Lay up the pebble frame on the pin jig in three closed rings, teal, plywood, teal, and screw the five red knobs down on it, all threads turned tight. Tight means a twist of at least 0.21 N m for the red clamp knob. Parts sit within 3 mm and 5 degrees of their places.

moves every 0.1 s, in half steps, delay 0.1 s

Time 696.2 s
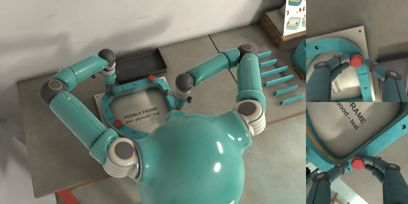C559 R541806420500600500516500599037t500473646i512526647m488526647e608744455 L462805451499600500481499598035t500527645i512474647m488474647e424723391

R502498502500386500500e500478502 L500500498500384498500e502488500
R502500500500386498500 L500498498500384500500
R502500500500384498500 L500498500500384500500
R500500500500384500500 L500500498500384500500
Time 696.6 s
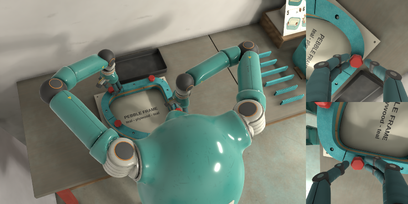C559 R541806420500600500434500575037t500473646i512526647m488526647e608740456 L462805450500600501412500548035t500527645i512474647m488474647e424721391

R500500502500386500500 L498500498500384500500
R502500502500386498500 L500500498500384498500e504488502
R500500502500392498500 L500500498500392498500
R500500502500434500500 L500500500500434500500
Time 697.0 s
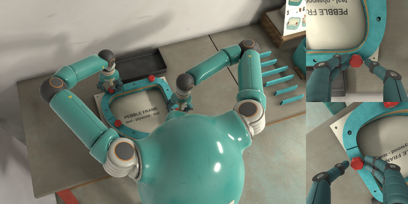C559 R542807421500600500400500497037t500473646i512526647m488526647e608738456 L462805450500600500407500462035t500527645i512474647m488474647e425720391

R500500500500478500500 L500500500500478500500
R500500500500496500500 L500500500500496500500
hold
hold
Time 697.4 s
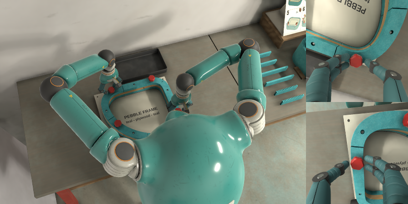C559 R542807421500600500405500468037t500473646i512526647m488526647e608737456 L462805450500600500423500436035t500527645i512474647m488474647e425719391

hold
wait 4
Rt500505500i500495500m500494500 L500502500500502500500t500495500i500505500m500506499
R500500500500502500500
R500500500500506500500t500505500i500495500 L500500500500504500500i500505500m500506500
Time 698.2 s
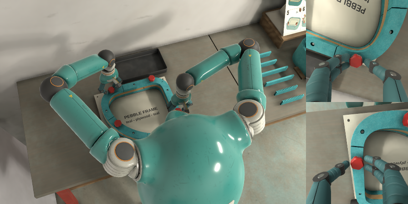C559 R542807421500600500405500468032t500475646i512524647m488524647e608737456 L461806450500600500422500437031t500524645i512477647m488477647e425719391

R500500500500512500500t500505500i500495500m500494500e500494500 L500500500500512500500t500496500i500502500m500501500
R500500498500528500500t500501500i500495500m500494500 L500500500500530500500t500496500i500499500m500499500
R500500498500550500500i500495500m500499500 L500500500500550500500t500499500i500501500m500502500
R500500498500578500500t500509497i500495498m500494498 L500500502500578500500t500493498i500508498m500508498
